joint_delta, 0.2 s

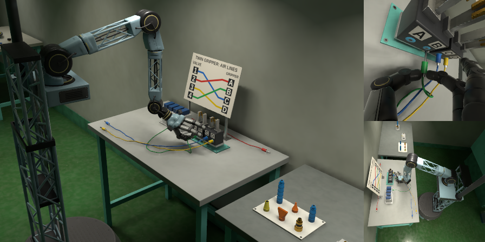R joints 4 69 -3 114 31 -49 32, 721 -186 63, 58 -47 -67, 18 -73 66, 8, tips 0 -18 159, 30 95 176, 0 13 160, -30 95 176. Torso joints 751. Base. Camera -448 -1943 1116, 48 77 -41, 85 -53 0

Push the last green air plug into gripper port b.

R504504505496495491512492t500517489i500501500m500474482r500500500 B500500500
